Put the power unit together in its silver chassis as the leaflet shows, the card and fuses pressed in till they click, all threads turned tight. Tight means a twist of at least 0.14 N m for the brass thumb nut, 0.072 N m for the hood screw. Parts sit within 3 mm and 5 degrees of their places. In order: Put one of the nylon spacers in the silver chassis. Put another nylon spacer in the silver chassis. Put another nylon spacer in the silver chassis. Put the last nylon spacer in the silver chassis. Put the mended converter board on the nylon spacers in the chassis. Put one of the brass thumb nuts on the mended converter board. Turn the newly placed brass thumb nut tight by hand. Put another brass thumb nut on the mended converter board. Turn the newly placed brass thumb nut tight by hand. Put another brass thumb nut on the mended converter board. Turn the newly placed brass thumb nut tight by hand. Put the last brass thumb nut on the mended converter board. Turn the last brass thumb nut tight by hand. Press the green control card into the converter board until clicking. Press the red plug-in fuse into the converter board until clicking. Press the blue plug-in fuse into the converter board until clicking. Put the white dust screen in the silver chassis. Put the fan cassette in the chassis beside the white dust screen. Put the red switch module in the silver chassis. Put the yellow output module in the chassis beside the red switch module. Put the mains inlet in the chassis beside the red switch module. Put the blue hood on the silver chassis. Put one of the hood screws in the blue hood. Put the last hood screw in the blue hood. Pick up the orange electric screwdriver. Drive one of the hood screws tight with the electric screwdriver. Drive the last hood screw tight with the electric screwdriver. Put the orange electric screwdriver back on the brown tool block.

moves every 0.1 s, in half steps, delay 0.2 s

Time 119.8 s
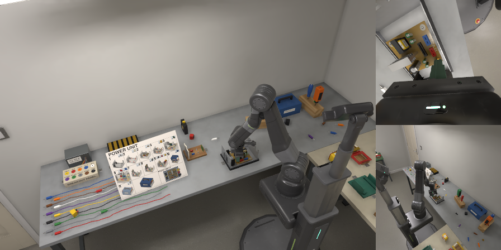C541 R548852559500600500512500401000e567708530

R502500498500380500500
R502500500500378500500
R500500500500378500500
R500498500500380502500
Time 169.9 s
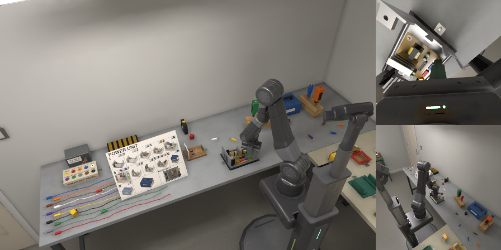C541 R568852567500600500594500467000e577706537

R500502498500390502500
R500506500500438502500
R502508500500498500500
R502506500500558500500
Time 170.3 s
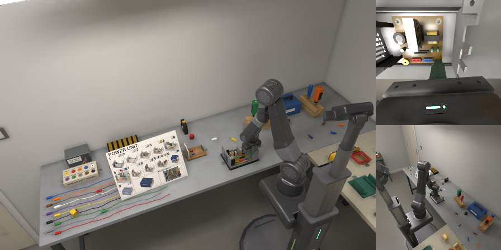C541 R568852567500600500591500542000e576707538

R502506500500600500500
R502506500500618500500
R502506500500622500500
R502506500500624500500
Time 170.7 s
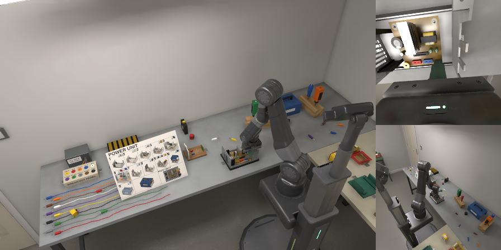C541 R568853567500600500595500532000e576707538

R502506500500624500500
R502506500500624500500
R502506498500624500500
R500506498500624500500
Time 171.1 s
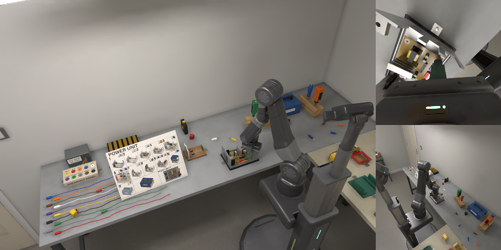C541 R568853567500600500585500448000e576707538

R500506498500624500500
R500506500500624500500
R500506500500622500500
R500506500500622500500
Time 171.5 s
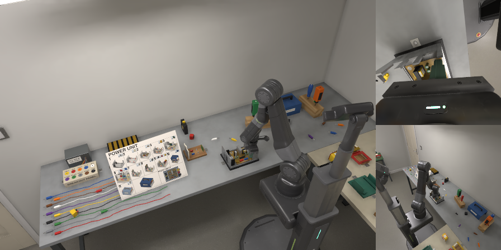C541 R568853567500600500502500400000e576707538

R500506500500624500500
R500508500500624500500
R500510500500624500500
R500512500500624500500
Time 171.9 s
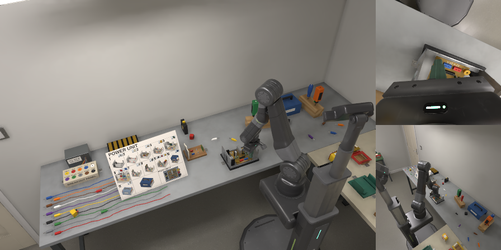C541 R568853567501600500424500436000e576707538

R500516502500624500500
R502518502500624500500
R504520502500624500500
R504520500500624500500
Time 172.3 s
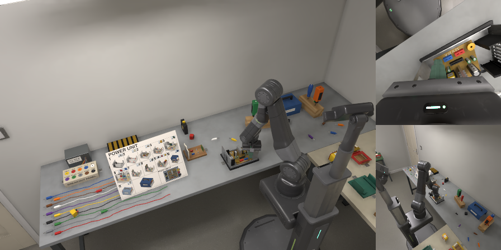C541 R568853566500600500402500518000e576707538

R502520500500626500500
R500522500500626500500
R500522500500626500500
R500522500500626500500
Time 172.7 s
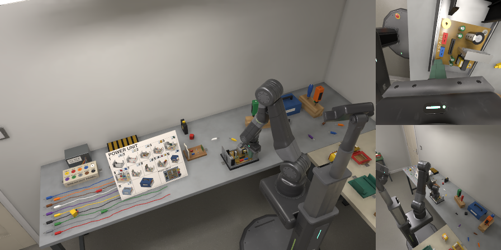C541 R568853567500600500442500582000e576707538

R500522502500618500500
R500522502500576500500
hold
R500522502500508500500
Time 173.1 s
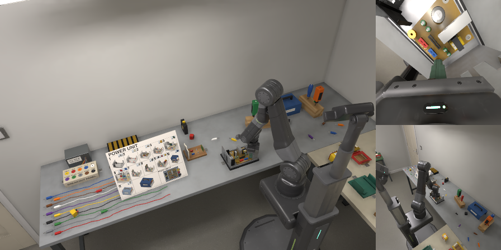C541 R568853566500600500536500593000e576707538

hold
R500520502
R500512502
R500500502
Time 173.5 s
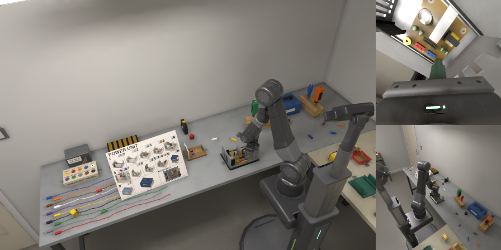C541 R568853567500600500547500588000e576707538

R500474502
R502444500
R502422498
R502416498
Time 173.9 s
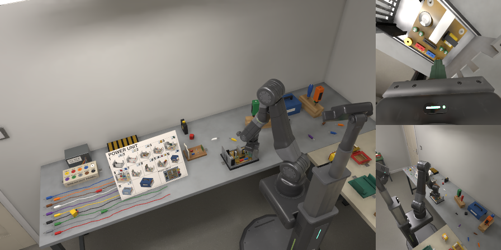C541 R568849567500600500548500588000e578706536

R504422500500498500500
R510434505500494500500
R523456518500484500500
R540478527498472500500
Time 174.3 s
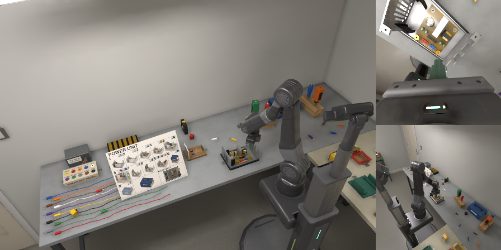C541 R569834567500600500547500588000e593698523

R551492536498464500500
R555498539500460500500
R551502534502464498500
R540502527502470498500
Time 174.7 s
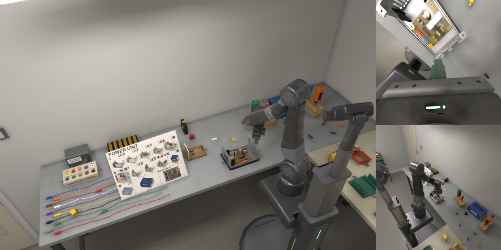C541 R577828573499600499527501596000e600697520

R527500518500480500500
R517500511500488500500
hold
hold
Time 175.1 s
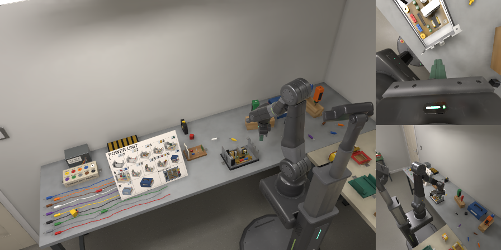C541 R585828578499600499508501600000e601697523

hold
hold
hold
B500504500
B500510500
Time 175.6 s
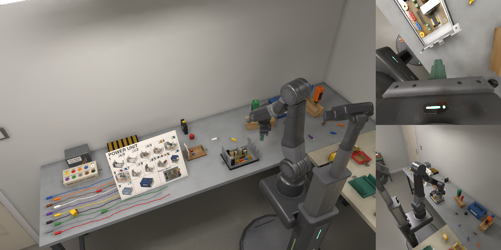C541 R585828579500600500507500600000e601697523

B500517500
B500524500
B500530500
B500537500
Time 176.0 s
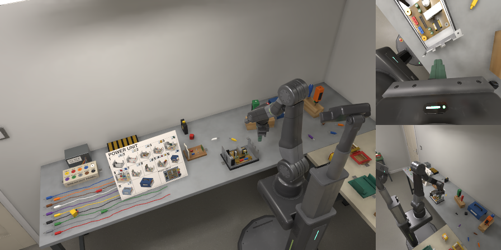C541 R581828577500600500507500600000e598697522

B500543500
B500548500
B500553500
B500558500
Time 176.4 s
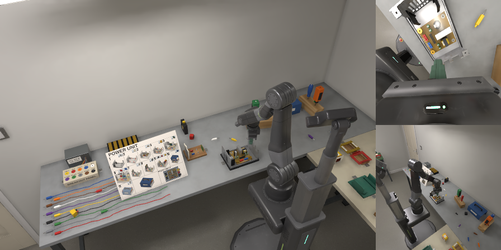C541 R565828572500600500507500600000e583697517

B500562500
B500566500
B500569500
B500571500
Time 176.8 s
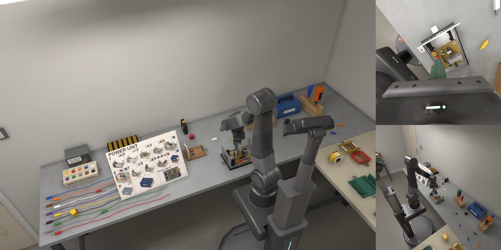C541 R542828563500600500507500600000e561697509

B500573500
B500574500
R500500500 B500574500
B500573500
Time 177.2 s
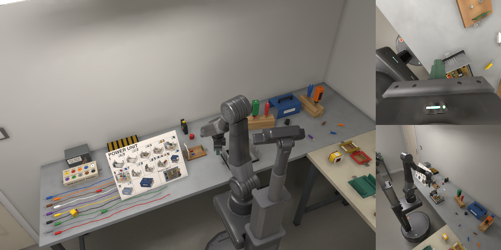C541 R513828553500600500507500600000e532697499

B500573500
B500571500
B500569500
B500566500
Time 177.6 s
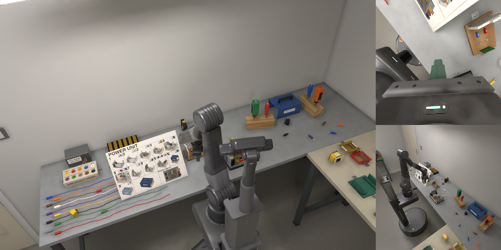C541 R483828542500600500507500600000e502697488

B500563500
B500558500
B500553500
B500548500
